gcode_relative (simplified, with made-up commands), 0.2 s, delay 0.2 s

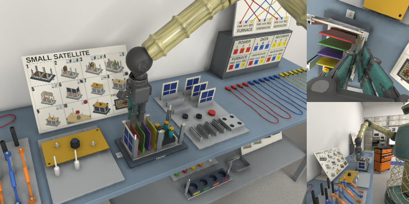R 761 -25 925, 0 -1 -100, 89 -46 0, 12. Camera 333 580 1518, 42 -70 -57, -82 -56 9

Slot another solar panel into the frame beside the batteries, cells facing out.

G91 G1 X1.9 Y-11.7 Z21.3 A0.0 B-0.3 C-6.5 S12.0
